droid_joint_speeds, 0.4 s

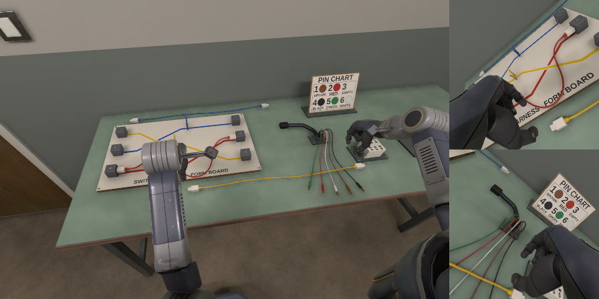R joints 75 59 -61 69 62 -66 -21, 524 -525 104, 1 0 -100, 100 0 1, 17, tips 16 24 124, 15 69 126, 7 44 74, -10 40 66, -22 39 59. L joints -65 36 55 101 -32 -82 -2, 508 56 107, 1 0 -100, -100 -1 -1, 24, tips 16 -20 124, 15 -74 126, 7 -43 74, -10 -40 66, -21 -39 60. Torso joints 583. Base. Head -9 49. Camera 110 -14 641, 65 -10 -75, -15 -99 0

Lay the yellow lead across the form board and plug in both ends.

[0.06, -0.08, 0.06, -0.40, 0.15, 0.15, -0.52, 0.82, 0.000, 0.000, 0.000, 0.000, 0.000, 0.000, 0.000, 0.000, 0.000, 0.000, 0.000, 0.000, 0.000, 0.000, 0.000, -0.25, -0.23, 0.05, -0.16, 0.02, 0.24, 0.37, 0.75, 0.000, 0.000, 0.000, 0.000, 0.000, 0.000, 0.000, 0.000, 0.000, 0.000, 0.000, 0.000, 0.000, 0.000, 0.000, 0.000, 0.000, 0.000, 0.000, 0.00, 0.00]
